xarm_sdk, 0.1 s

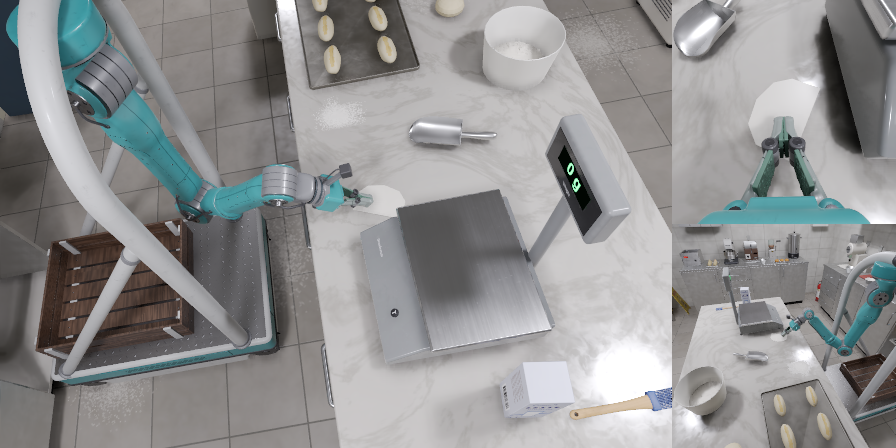R 799 -191 922, 78 3 -62, 4 -100 0, 0. Camera 737 -788 1930, -2 48 -88, 98 -15 -10
arm.set_servo_cartesian([798.7, -190.6, 921.7, 179.6, -51.7, 2.4])
arm.set_gripper_position(0)

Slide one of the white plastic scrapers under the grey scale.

arm.set_servo_cartesian([762.3, -194.8, 910.7, 179.9, -48.0, 2.2])
